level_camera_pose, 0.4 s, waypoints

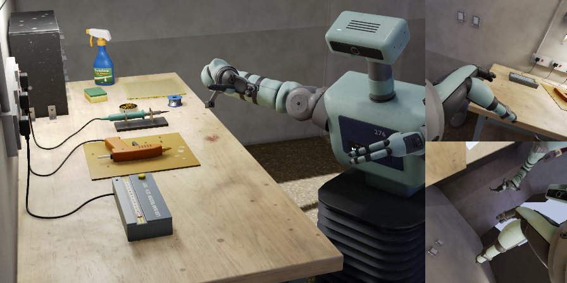R 37 412 1334, -36 -21 -91, 93 4 -37, 81, tips 13 -10 103, 18 89 104, 3 90 105. L 313 486 1126, -69 46 56, 66 9 74, 81, tips 13 10 103, 18 -89 104, 3 -89 105. Camera 1551, -1 38 93, 100 1 0
R509603583464479409593504463081t500500500i500500500m500500500 L578622531431546556566509574081t500500500i500500500m500500500

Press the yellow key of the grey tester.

R475606573436527428531423444081 L578622532431546556567510574081
